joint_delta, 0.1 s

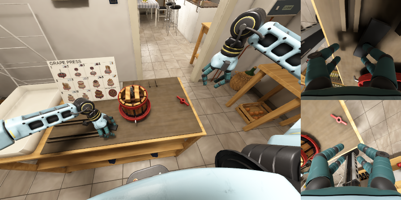R joints 109 82 -90 110 -80 106 -23, 402 -381 1150, 0 1 -100, -59 -80 0, 30, tips 19 -23 131, 19 23 131, -19 23 131, -19 -23 131. L joints 78 49 -104 101 -84 65 44, 407 154 883, -19 -24 -95, 98 -11 -17, 54, tips 18 35 131, 19 -35 131, -19 -35 131, -19 35 131. Torso joints 770. Base. Camera 127 -19 1463, 60 -15 -79, -25 -97 0

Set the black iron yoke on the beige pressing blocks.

Ri500500500m500500500r500500500 L499493501505498498511501t500500500i500500500m500500500r500500500
